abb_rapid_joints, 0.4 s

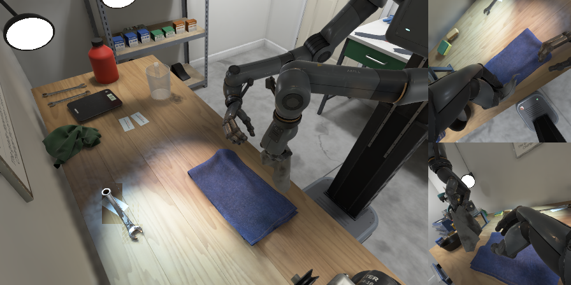R joints 18 18 14 62 89 -73 -26, 583 -222 187, -9 89 -44, 97 18 16, 30, tips 17 24 124, 26 70 125, 6 70 125, -15 70 121. L joints 70 0 -48 39 56 -92 46, 599 -61 284, -67 -1 -75, -75 -1 67, 0, tips 16 -49 119, 24 -57 125, 6 -57 125, -13 -51 121. Torso joints 874. Base. Camera 1070 255 829, -41 -57 -71, -83 56 3
T_ROB_R: MoveAbsJ [17.7,17.8,14.2,62.2,89.4,-72.6,-26.2], vmax, fine, tool0;
T_ROB_R: g_MoveTo 29.9;
T_ROB_R: Set_thumb [17.0,23.8,123.6];
T_ROB_R: Set_index [25.6,70.2,124.9];
T_ROB_R: Set_middle [5.6,70.1,124.7];
T_ROB_R: Set_ring [-14.7,70.4,121.3];
T_ROB_L: MoveAbsJ [69.9,-0.3,-48.2,39.1,55.7,-92.2,46.1], vmax, fine, tool0;
T_ROB_L: g_MoveTo 0.0;
T_ROB_L: Set_thumb [16.2,-49.2,118.6];
T_ROB_L: Set_index [24.4,-57.1,125.0];
T_ROB_L: Set_middle [5.6,-57.4,124.5];
T_ROB_L: Set_ring [-12.9,-50.5,121.1];
Set_torso [874.5];
Set_base [0.0,0.0,0.0];

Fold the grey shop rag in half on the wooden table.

T_ROB_R: MoveAbsJ [20.3,14.7,16.1,56.3,92.5,-71.6,-22.4], vmax, fine, tool0;
T_ROB_R: g_MoveTo 29.8;
T_ROB_R: Set_thumb [17.1,23.5,123.7];
T_ROB_R: Set_index [25.6,69.8,124.0];
T_ROB_R: Set_middle [5.6,70.7,124.7];
T_ROB_R: Set_ring [-15.3,70.8,121.4];
T_ROB_L: Set_thumb [21.3,-70.2,106.8];
T_ROB_L: Set_index [22.4,-35.4,114.7];
T_ROB_L: Set_middle [5.6,-47.0,119.1];
